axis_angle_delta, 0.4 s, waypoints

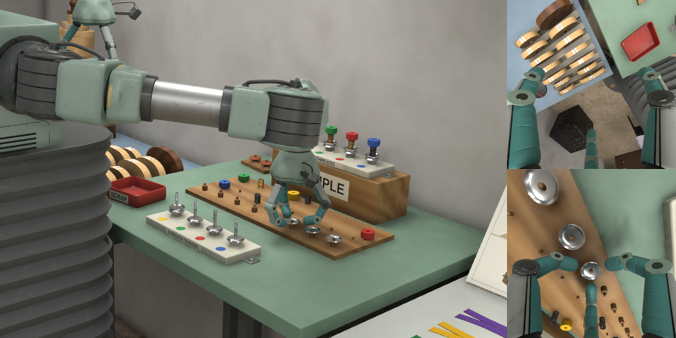R 498 -301 22, 0 0 -100, -57 82 0, 43, tips 0 -30 133, 26 14 133, -26 14 133. L 382 231 260, 0 0 -100, 0 -100 0, 142, tips 0 82 147, 71 -41 147, -71 -41 147. Base. Camera -494 -1268 559, 64 70 -30, 75 -66 4

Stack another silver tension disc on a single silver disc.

right position: 0.0 0.0 0.0; gripper: 2.6; thumb: 0.0 0.8 0.0; index: -0.9 -0.4 0.0; middle: 0.9 -0.5 0.0
base: 0.0 0.0 0.0
